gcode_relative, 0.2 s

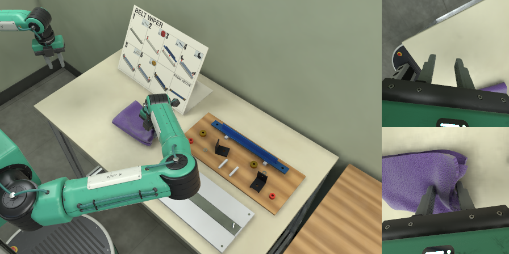R 585 -146 15, -1 28 -96, 2 -96 -28, 39. L 500 297 158, 0 1 -100, 82 -57 0, 36. Base. Camera 59 -847 1131, 45 42 -79, 67 -74 -1

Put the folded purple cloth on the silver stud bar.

T1 G91 G1 X-0.3 Y5.1 Z0.7 A0.0 B-0.2 C0.0 S28.7
